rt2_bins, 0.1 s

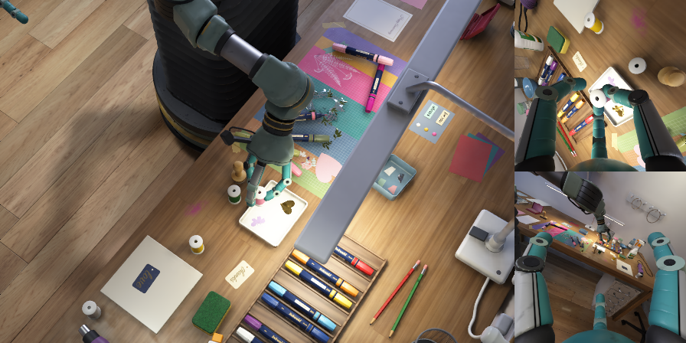R 540 -90 295, -13 99 -7, 99 12 -9, 142, tips 0 -82 147, 71 41 147, -71 41 147. L 569 518 100, 57 11 -82, -25 -92 -29, 26, tips 0 11 147, 28 -16 147, -15 -12 145. Camera 1007 834 1251, -37 -27 -89, -58 81 0

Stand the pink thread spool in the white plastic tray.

0 128 128 128 128 128 128 0 128 128 128 128 128 128 128 128 128 126 134 121 127 129 132 236 128 128 128 128 128 128 128 128 128
